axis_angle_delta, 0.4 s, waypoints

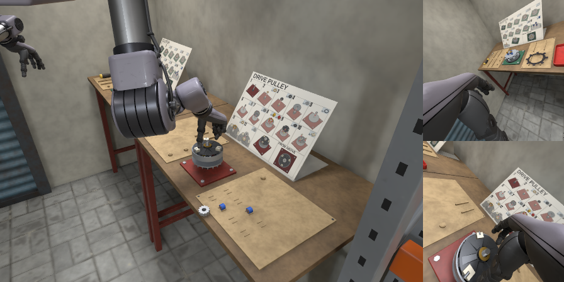R 283 -366 124, -2 3 -100, 83 -56 -3, 77, tips 15 -3 125, 25 100 126, 5 76 123, -11 40 66, -27 38 59. L 592 425 260, 0 0 -100, -100 0 0, 96, tips 15 12 123, 26 -105 124, 5 -106 125, -16 -106 122, -40 -102 103. Base. Camera -541 -424 594, 86 5 -50, 6 -100 0

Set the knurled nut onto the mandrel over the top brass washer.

right position: 0.0 0.0 0.0; gripper: 9.6; thumb: 0.0 -0.8 -0.2; index: 0.1 0.5 -0.1; middle: 0.0 2.9 0.3; ring: 0.0 0.0 0.0; little: 0.0 0.0 0.0
left position: 0.0 0.0 0.0
base: 0.0 0.0 0.0
